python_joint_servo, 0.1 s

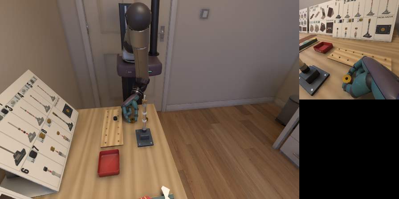R joints 0 62 9 139 37 -76 66, 419 -45 13, 68 14 -72, 21 -98 0, 8, tips 16 30 124, 16 61 126, 7 45 63, -10 43 56, -22 42 51. Torso joints 655. Camera 1030 -80 533, -82 17 -54, 18 98 3
arm.servo_j([0.007, 1.075, 0.154, 2.428, 0.653, -1.321, 1.144])
arm.gripper.move(0.008)
arm.move_thumb(0.016, 0.030, 0.124)
arm.move_index(0.016, 0.061, 0.126)
arm.move_middle(0.007, 0.045, 0.063)
arm.move_ring(-0.010, 0.043, 0.056)
arm.move_little(-0.022, 0.042, 0.051)
torso.move(0.655)

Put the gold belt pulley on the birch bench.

arm.servo_j([0.007, 1.069, 0.155, 2.430, 0.657, -1.318, 1.140])
arm.gripper.move(0.010)
arm.move_thumb(0.016, 0.027, 0.124)
arm.move_index(0.016, 0.064, 0.126)
arm.move_middle(0.007, 0.044, 0.063)
arm.move_ring(-0.011, 0.043, 0.056)
arm.move_little(-0.021, 0.041, 0.051)
